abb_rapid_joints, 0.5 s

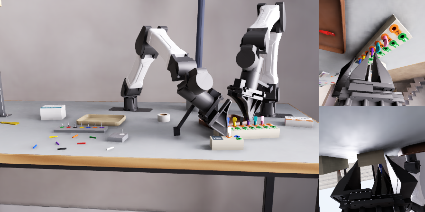R joints 40 46 72 37 41 -58, 392 116 22, -27 75 -60, -94 -34 0, 71. L joints 19 2 117 47 83 -26, 339 205 57, 19 -19 -96, 71 70 0, 13. Camera 1327 127 306, -95 -22 -21, -22 98 -1
T_ROB_R: MoveAbsJ [40.3,45.7,72.5,37.0,41.5,-58.1], vmax, fine, tool0;
T_ROB_R: g_MoveTo 70.8;
T_ROB_L: MoveAbsJ [18.5,1.7,116.7,47.3,83.1,-26.1], vmax, fine, tool0;
T_ROB_L: g_MoveTo 12.9;

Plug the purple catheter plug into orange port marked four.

T_ROB_R: MoveAbsJ [40.1,45.6,72.5,37.5,41.5,-58.5], vmax, fine, tool0;
T_ROB_R: g_MoveTo 74.8;
T_ROB_L: MoveAbsJ [18.5,1.6,113.6,50.8,83.1,-26.1], vmax, fine, tool0;
T_ROB_L: g_MoveTo 16.0;
